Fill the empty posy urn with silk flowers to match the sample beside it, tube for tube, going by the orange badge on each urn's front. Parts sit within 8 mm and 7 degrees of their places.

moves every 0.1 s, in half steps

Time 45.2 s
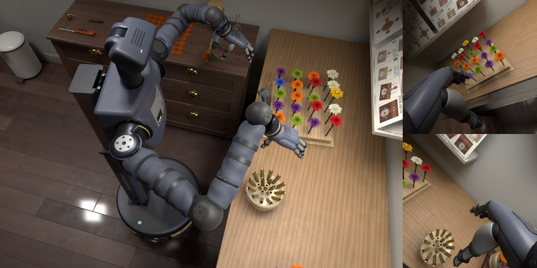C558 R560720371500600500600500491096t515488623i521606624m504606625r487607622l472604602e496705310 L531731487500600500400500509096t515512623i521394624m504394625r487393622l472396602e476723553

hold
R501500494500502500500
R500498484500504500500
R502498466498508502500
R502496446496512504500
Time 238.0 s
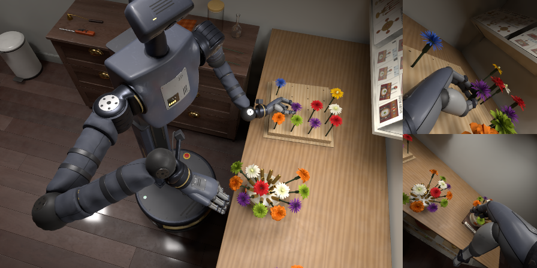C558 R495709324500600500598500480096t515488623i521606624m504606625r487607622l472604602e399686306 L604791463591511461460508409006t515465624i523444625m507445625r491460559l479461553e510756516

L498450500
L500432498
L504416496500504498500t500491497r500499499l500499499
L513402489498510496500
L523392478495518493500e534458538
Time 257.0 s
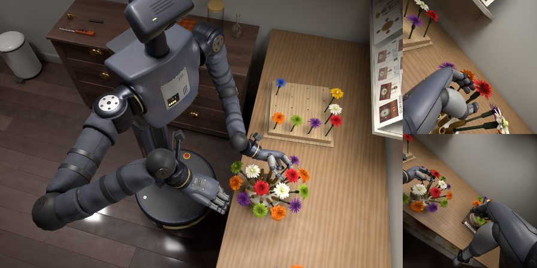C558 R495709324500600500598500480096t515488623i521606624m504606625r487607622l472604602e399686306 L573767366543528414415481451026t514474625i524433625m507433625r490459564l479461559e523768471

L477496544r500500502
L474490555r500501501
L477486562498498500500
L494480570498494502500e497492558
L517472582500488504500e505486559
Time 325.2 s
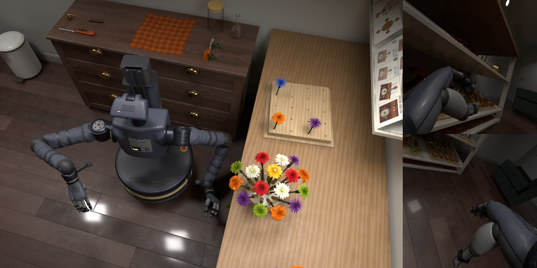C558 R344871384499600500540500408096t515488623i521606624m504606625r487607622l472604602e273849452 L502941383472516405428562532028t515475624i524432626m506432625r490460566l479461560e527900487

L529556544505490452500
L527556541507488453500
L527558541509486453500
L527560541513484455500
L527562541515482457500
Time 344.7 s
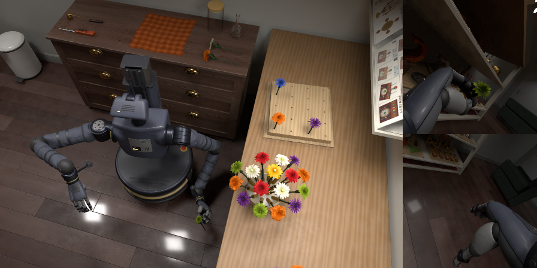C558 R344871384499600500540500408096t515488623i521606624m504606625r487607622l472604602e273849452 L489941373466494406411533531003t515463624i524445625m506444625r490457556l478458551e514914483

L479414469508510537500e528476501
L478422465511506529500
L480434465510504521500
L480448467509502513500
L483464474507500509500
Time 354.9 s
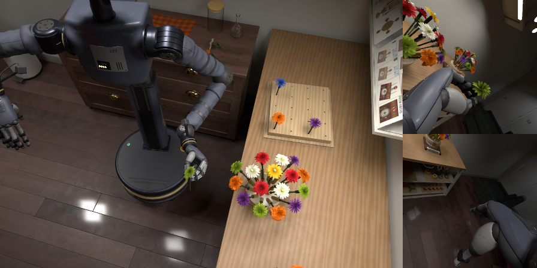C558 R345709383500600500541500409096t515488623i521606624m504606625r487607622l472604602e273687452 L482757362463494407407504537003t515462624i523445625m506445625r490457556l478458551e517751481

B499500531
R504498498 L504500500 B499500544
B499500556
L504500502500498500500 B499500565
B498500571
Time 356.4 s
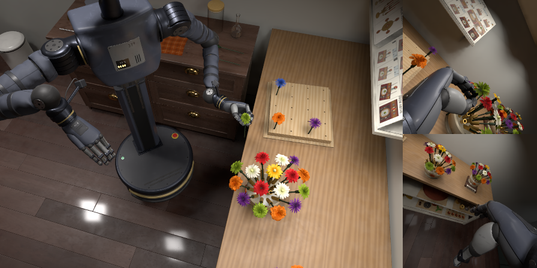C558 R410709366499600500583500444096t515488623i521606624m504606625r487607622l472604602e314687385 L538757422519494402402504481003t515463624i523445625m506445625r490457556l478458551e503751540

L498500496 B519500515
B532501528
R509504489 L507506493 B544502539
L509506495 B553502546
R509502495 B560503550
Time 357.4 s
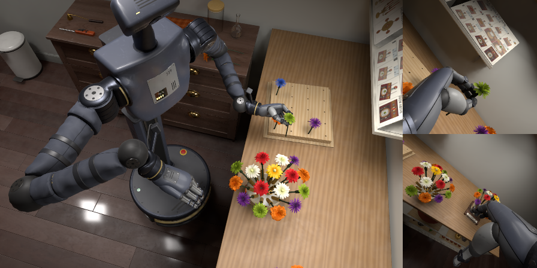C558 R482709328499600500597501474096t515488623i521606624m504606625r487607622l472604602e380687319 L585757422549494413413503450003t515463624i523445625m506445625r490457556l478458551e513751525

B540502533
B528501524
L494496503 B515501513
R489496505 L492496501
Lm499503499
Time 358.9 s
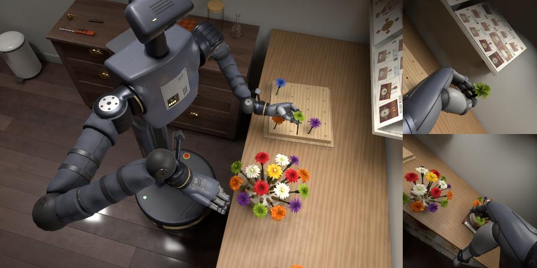C558 R495709324500600500598500480096t515488623i521606624m504606625r487607622l472604602e399687306 L593757423554492416416502446002t515463624i525446625m505445625r490457556l478458551e516752521

L483498474485508506500
L472498461477512509500
L461502449468516514500
L450508440464520520500
L443522437465520524500
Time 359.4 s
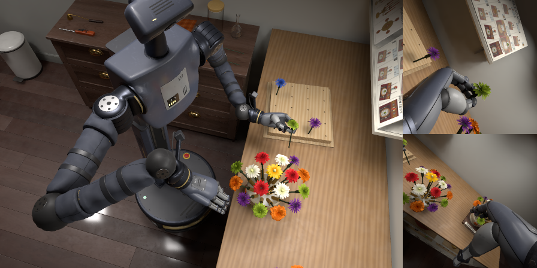C558 R495709324500600500598500480096t515488623i521606624m504606625r487607622l472604602e399687306 L583757410544476414411478460002t515463624i525446625m505445625r490457556l478458551e513757515

L444536441469520525500
L451548452476516519500
L464552464484512514500
L477542475491506509500
L488528485
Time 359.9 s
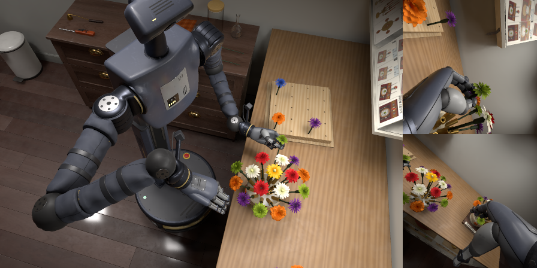C558 R495709324500600500598500480096t515488623i521606624m504606625r487607622l472604602e399687306 L572768400539467414412460475002t515463624i524446625m505445625r490457556l478458551e507762507

L495514493
L498504498
Lt503490497m500505498
hold
hold
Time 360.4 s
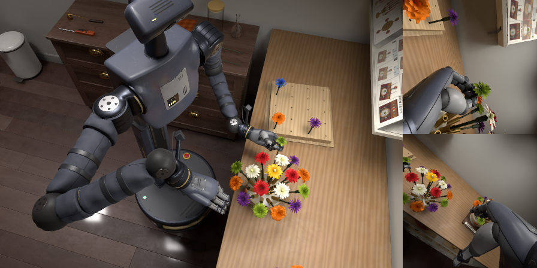C558 R495709324500600500598500480096t515488623i521606624m504606625r487607622l472604602e399687306 L572770399539467414412460475002t515463624i525446625m506445625r490457556l478458551e507763506

L502500500498502504500e510498503
L502502498495504507500
L502502496493504509500
L500502496491504509500
L500502496493502507500
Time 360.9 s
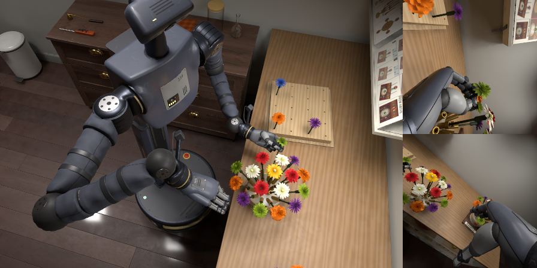C558 R495709324500600500598500480096t515488623i521606624m504606625r487607622l472604602e399687306 L572770398539465415414453480002t515463624i525446625m506445625r490457556l478458551e509763506

L500504498496502504500
hold
L500500500
hold
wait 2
L498502498
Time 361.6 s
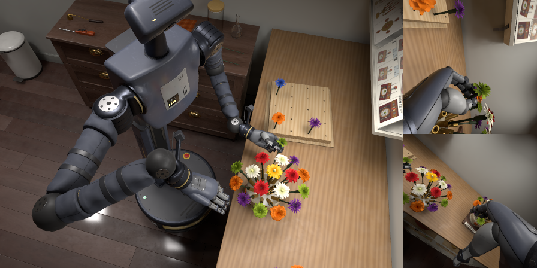C558 R495709324500600500598500480096t515488623i521606624m504606625r487607622l472604602e399687306 L572770398539464415414452481002t515463624i525446625m506445625r490457556l478458551e509763506

L498504498
L496506496
L497508494
L497508494i498506498
L497508494
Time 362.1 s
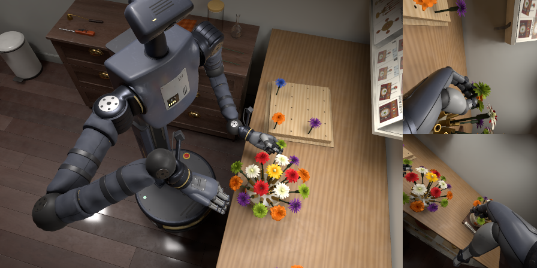C558 R495709324500600500598500480096t515488623i521606624m504606625r487607622l472604602e399687306 L572772397539464415414452481002t515463624i524446625m506445625r490457556l478458551e508763505

L497510494
L497510494
L497510494
L500498500
hold
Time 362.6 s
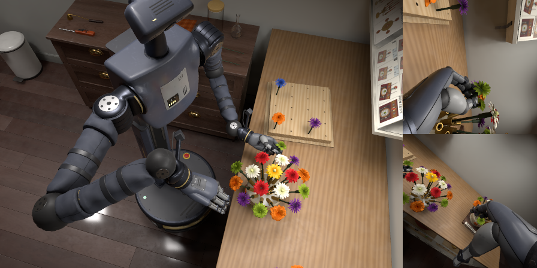C558 R495709324500600500598500480096t515488623i521606624m504606625r487607622l472604602e399687306 L571773396539464415414452481002t516463624i524445626m506446625r490457556l478458551e508764503

hold
L500500502
hold
hold
L502496504502500500500
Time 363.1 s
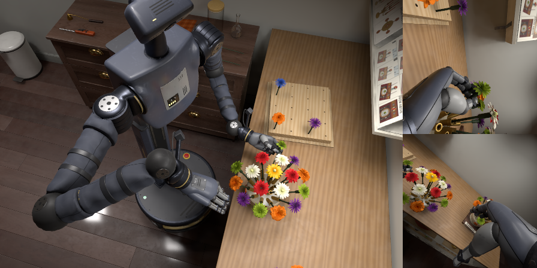C558 R495709324500600500598500480096t515488623i521606624m504606625r487607622l472604602e399687306 L571773396539465415414452481002t516463624i524445626m506446625r490457556l478458551e508764504

L503492506t500490497i498507497m500503498
L501492506504498496500
L500494504505496493500
L500498502505496491500
L500502498505496493500
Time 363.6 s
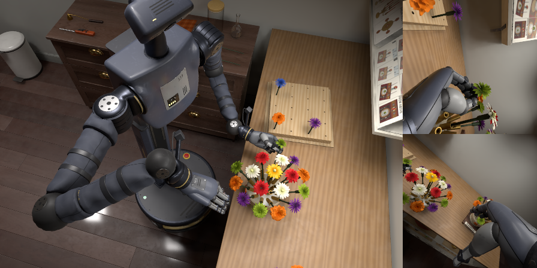C558 R495709324500600500598500480096t515488623i521606624m504606625r487607622l472604602e399687306 L572772397539466414413457477002t515463624i524446625m506445625r490457556l478458551e508764504

hold
hold
hold
L500498502498504504500
L500498502495506509500
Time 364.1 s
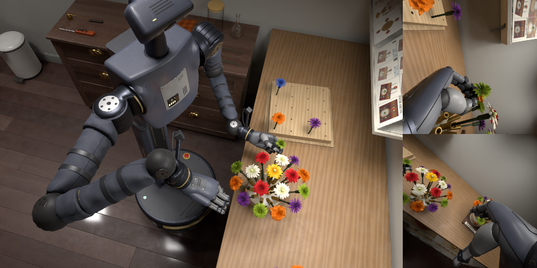C558 R495709324500600500598500480096t515488623i521606624m504606625r487607622l472604602e399687306 L572772397538466414413456478002t515463624i524446625m506445625r490457556l478458551e508764504

L500500500495506509500
L500500500497504508500
L500500500
L500500500500500502500
hold
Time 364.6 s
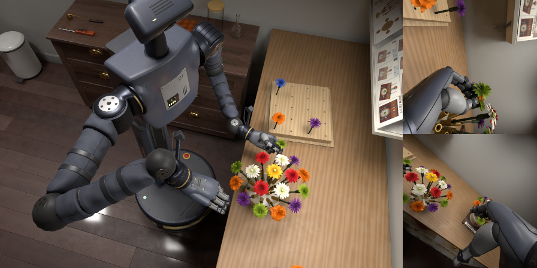C558 R495709324500600500598500480096t515488623i521606624m504606625r487607622l472604602e399687306 L572772397538466414415451481002t515463624i524446625m506445625r490457556l478458551e508763505

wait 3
L498502498
L498506496
L497508494
L497508494
L497510494
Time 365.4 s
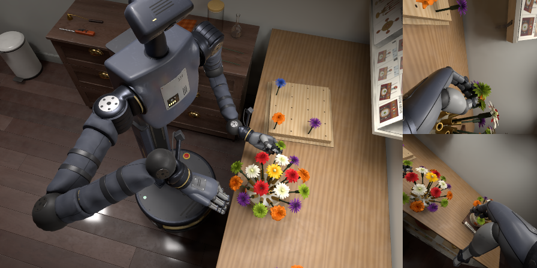C558 R495709324500600500598500480096t515488623i521606624m504606625r487607622l472604602e399687306 L571773396538466414415451481002t515463624i524446625m506445625r490457556l478458551e508764504

L497510494
L497508494
L497508494t500490497
L497510494
L499510494
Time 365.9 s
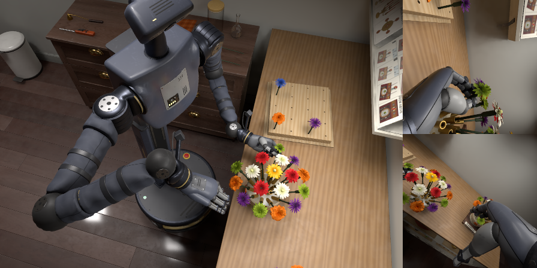C558 R495709324500600500598500480096t515488623i521606624m504606625r487607622l472604602e399687306 L570776394538466414415451481002t515463624i524446625m506445625r490457556l478458551e507765502

L499508494
L497508494
L497510494
L497510494
L497508494
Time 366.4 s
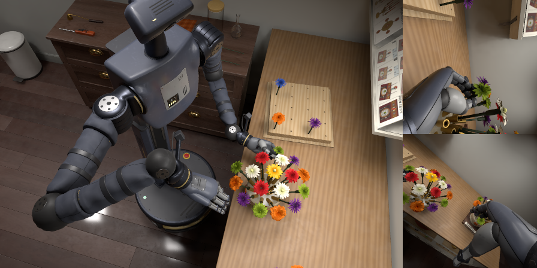C558 R495709324500600500598500480096t515488623i521606624m504606625r487607622l472604602e399687306 L570778392538466414415451481002t515463624i524446625m506445625r490457556l478458551e507766500

hold
hold
hold
Lt500495498i499503499m500502499
Lt501500500i500501500m500501500
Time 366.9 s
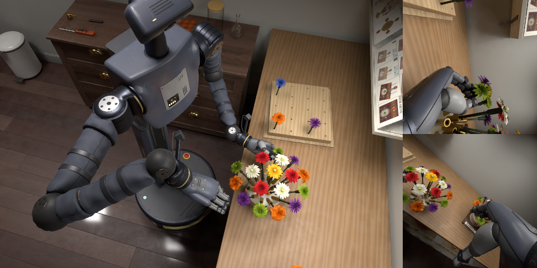C558 R495709324500600500598500480096t515488623i521606624m504606625r487607622l472604602e399687306 L569779392538466414415451481002t515463624i523446625m506445625r490457556l478458551e507766499

Lt500502500i500498500m500498500
Lt500503500i500497500m500497500
Lt500503500i500496500m500496500
Lt500507500i500492500m500492500r500501502l500501501
Lt500505500i500493500r500503503l501502505
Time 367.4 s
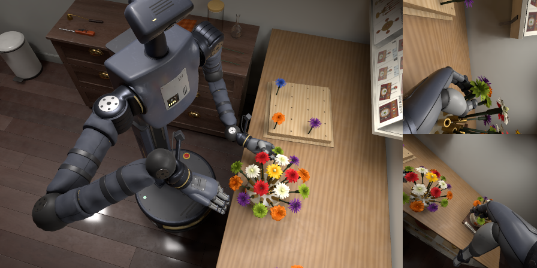C558 R495709324500600500598500480096t515488623i521606624m504606625r487607622l472604602e399687306 L569779392538466414415451481012t515468624i524441625m506440625r490457556l478458551e507766499

Lr500501505l500501503
Lr500501503l501501506
Li500499500r500500502
L498504504502502500500t500504500i500496500m501496500r500499504l501501504
L493510509504504500500r500500504
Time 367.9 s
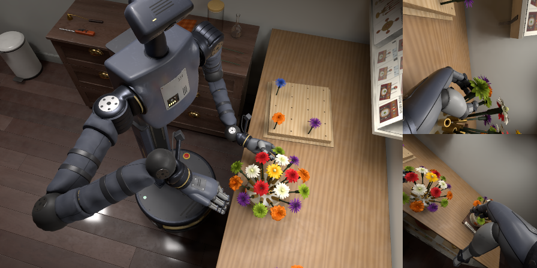C558 R495709324500600500598500480096t515488623i521606624m504606625r487607622l472604602e399687306 L569779392538467414415451481022t515471624i524435625m506435625r490459562l479460558e507766500

L485516522508506503500
L480520538514508504500m500499500
L479520544514508502500r500501501
L483516544510506501500r500501501
L491502539506502499500
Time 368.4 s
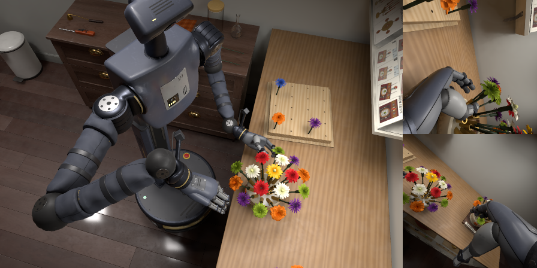C558 R495709324500600500598500480096t515488623i521606624m504606625r487607622l472604602e399687306 L565784400533476409415451482028t515474624i524432625m506432625r490460565l479461559e507761510

L504482539504500496500r500500501
L518456538507498493500e516472540
L532432538510496487500e524466541
L546416539512494483500
L554406542514492479500
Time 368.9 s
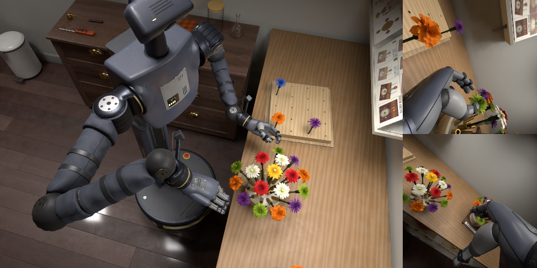C558 R495709324500600500598500480096t515488623i521606624m504606625r487607622l472604602e399687306 L569773410533480408412459477028t515475624i524432625m506432625r490460566l479461559e511752521

L555414545517492476500
L555436549519492476500
L558464559521492478500
L565490570522490480500
L570516578524490483500e529448531
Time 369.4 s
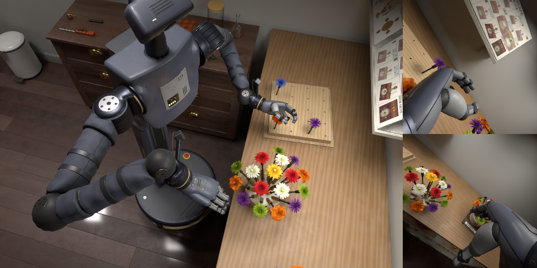C558 R495709324500600500598500480096t515488623i521606624m504606625r487607622l472604602e399687306 L584757424536490407408482466028t515475624i524432625m506432625r490460566l479461559e520739532

L573540583526490485500
L574560579525490489500
L570576572523490495500
L563588562518490498500
L555594549516492500500
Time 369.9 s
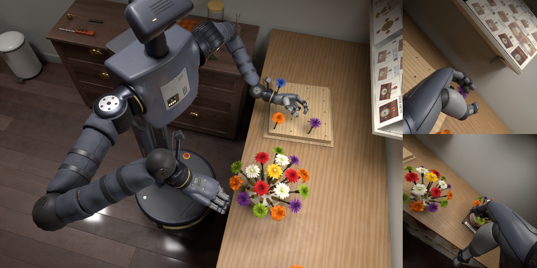C558 R495709324500600500598500480096t515488623i521606624m504606625r487607622l472604602e399687306 L605775446544507411410501456028t515475624i524432625m506432625r490460566l479461559e524734534

L546588537512494501500e513530473
L535574528510494503500e515524476
L526554521508496503500e510518481
L517536514506498503500
L507518507
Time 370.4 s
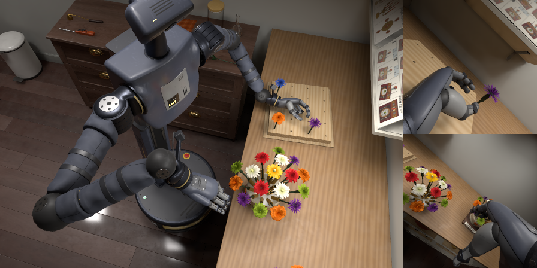C558 R495709324500600500598500480096t515488623i521606624m504606625r487607622l472604602e399687306 L614793453547515413412504453028t515475624i524432625m506432625r490460566l479461559e527740528

L502506502
L500500500
hold
hold
L507500491500498500500
L516500480
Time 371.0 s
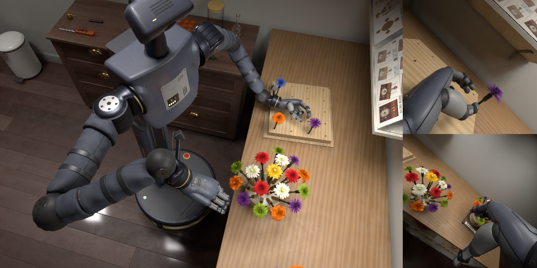C558 R495709324500600500598500480096t515488623i521606624m504606625r487607622l472604602e399687306 L615794453548516414412504452028t515475624i524432625m506432625r490460566l479461559e527741527

L524500466
L527500459
L525500459
L520500464
L513498475
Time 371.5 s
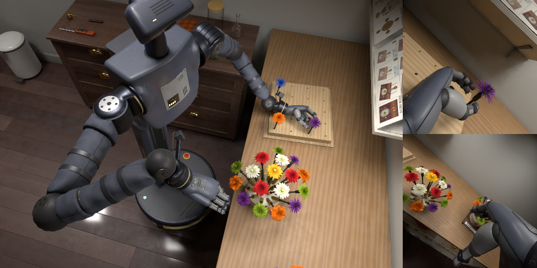C558 R495709324500600500598500480096t515488623i521606624m504606625r487607622l472604602e399687306 L622794443548516414413504452028t515475624i524432625m506432625r490460566l479461559e530747519

L508494485
hold
L500498498
hold
Lt500495500i500505500m500505500
hold
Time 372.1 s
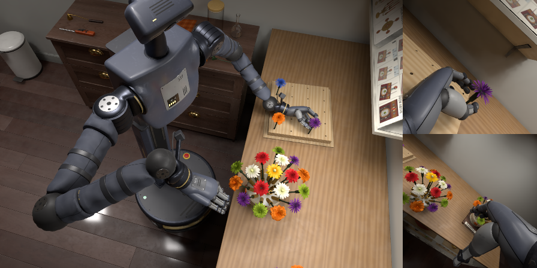C558 R495709324500600500598500480096t515488623i521606624m504606625r487607622l472604602e399687306 L622793441548516414413504452023t515472624i524434625m506434625r490460566l479461559e530748518

Lt500495500i500505500m500505500
Lt500496500i500505500m500505500
Lt500496500i500505500m500505500
Lt500496500i500505500m500505500
Lt500496500i500505500m500505500
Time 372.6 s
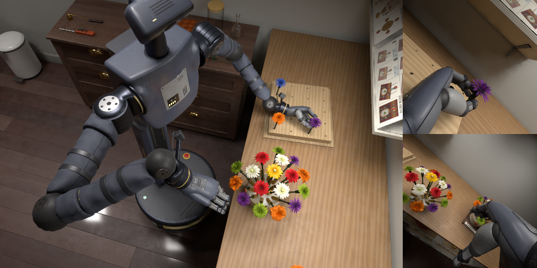C558 R495709324500600500598500480096t515488623i521606624m504606625r487607622l472604602e399687306 L622793441548516414413504452010t515467625i524441626m506442625r490460566l479461559e530748518

Lt500501500i500502500m500505500
Li500500499m500505500
Lt501495499i499503499m500501499
Lt501488497i499505499m500502498r500500498l500500499
Lt501486496i499506499m499502498r500500497l500500497
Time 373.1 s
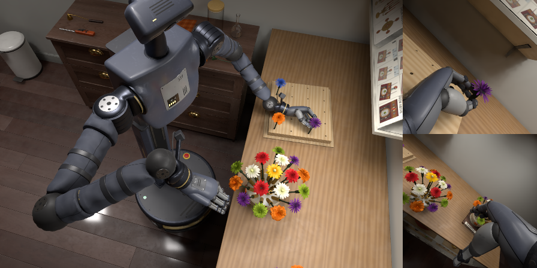C558 R495709324500600500598500480096t515488623i521606624m504606625r487607622l472604602e399687306 L622793441548516414413504452008t515467625i524443626m507444626r490460566l479461559e530748518

Lt501489497m499504498
Lt501489497i499507498m499505498r500500497
Lr500500497l501499498
Ll501499498
Lm500504498r500500497l501499498
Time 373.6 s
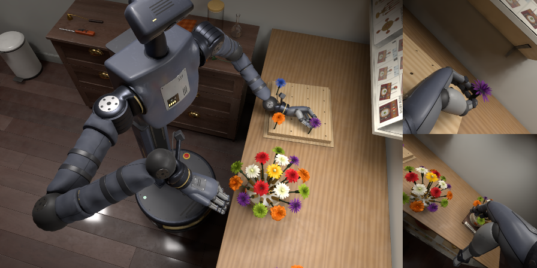C558 R495709324500600500598500480096t515488623i521606624m504606625r487607622l472604602e399687306 L622793441548516414413504452006t515465624i524444626m506444625r490460561l479460555e530748518

L500494500t501488496i499507497l500500498
L500484500r500500497l500500498
L500468500m500504498l500500498
L502450500r499499498e504478521
L496436496500500498500e505472527
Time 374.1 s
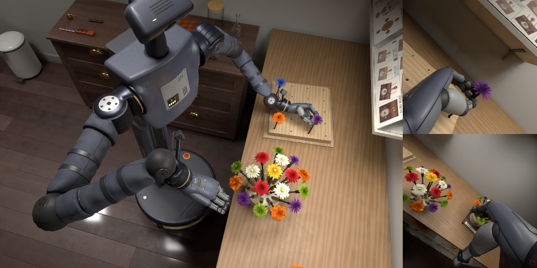C558 R495709324500600500598500480096t515488623i521606624m504606625r487607622l472604602e399687306 L622786441548516414413504452006t515465624i524444625m506444625r490460558l479460552e530746521

L487428490500500496500l500499499e503472527
L468424476499502490500i498506498m500505498r500499499e495478524
L446418462496504483500
L425420451492506479500
L410426445491506477500r500498499
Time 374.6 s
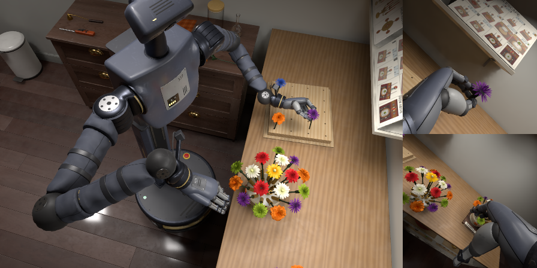C558 R495709324500600500598500480096t515488623i521606624m504606625r487607622l472604602e399687306 L609764432547507412412514454005t514464624i524445625m507444625r490459556l478459551e527741527

L400434444491506477500
L394442444488506479500e465526492
L389446447486510478500
L387448451486512478500
L384454455484514478500
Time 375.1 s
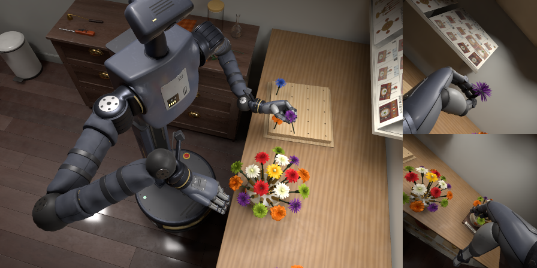C558 R495709324500600500598500480096t515488623i521606624m504606625r487607622l472604602e399687306 L580748418541489409413526458004t514464624i524445625m507444625r490457556l478459551e517748525

L382458458484516480500
L386472459484520482500
L394490460486524482500e496512485
L404518459486526484500e508514481
L414546458487530486500t503490497
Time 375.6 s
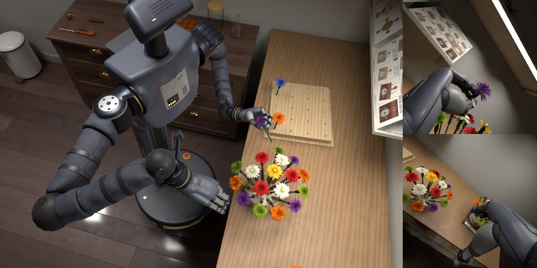C558 R495709324500600500598500480096t515488623i521606624m504606625r487607622l472604602e399687306 L553743408523473406411534468004t514464624i524445625m507444625r490457556l478459551e512753521

L424574457489532487500
L437592455489532489500
L455594457491528491500
L474584463495520493500
L491564473498512496500
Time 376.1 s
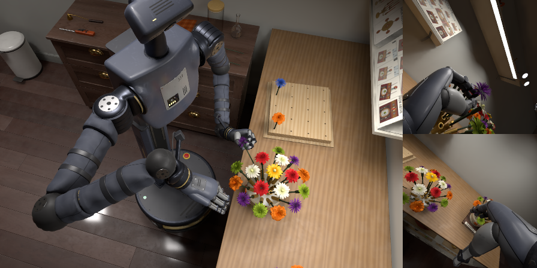C558 R495709324500600500598500480096t515488623i521606624m504606625r487607622l472604602e399687306 L537766396496463407409541488004t514464624i524445625m507445625r490457556l478459551e516761507

L502540480500506498500
L505520489
hold
hold
hold
L502502500500504504500
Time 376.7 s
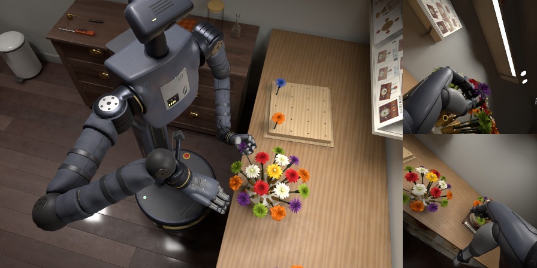C558 R495709324500600500598500480096t515488623i521606624m504606625r487607622l472604602e399687306 L537770394494463407410541489004t514464624i524445625m507445625r490457556l478459551e517763502

L506506499499508510500
L508510497499506510500
L507510495499504506500
L505508494
L503508494
